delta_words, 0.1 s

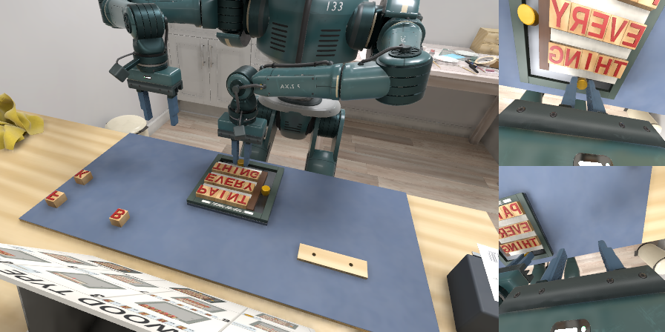R -200 318 588, -1 100 1, -96 -1 29, 60. L -1 424 569, 0 100 0, -96 0 29, 19. Base. Camera 1248, 3 61 79, 100 -5 0

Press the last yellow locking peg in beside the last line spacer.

R right 0 L up 1 open 12 B500500500
